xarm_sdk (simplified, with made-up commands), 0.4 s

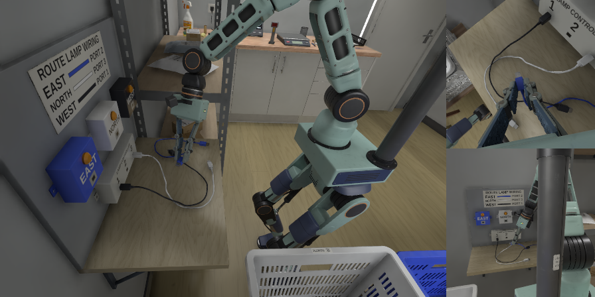R 557 35 964, 20 36 -91, 87 -49 0, 15. Base. Camera 548 580 1426, -17 -76 -62, -98 16 7
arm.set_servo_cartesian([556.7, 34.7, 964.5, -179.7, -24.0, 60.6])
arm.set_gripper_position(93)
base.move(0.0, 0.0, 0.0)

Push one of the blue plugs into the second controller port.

arm.set_servo_cartesian([590.2, 50.4, 963.3, -179.8, -24.0, 37.3])
arm.set_gripper_position(2)
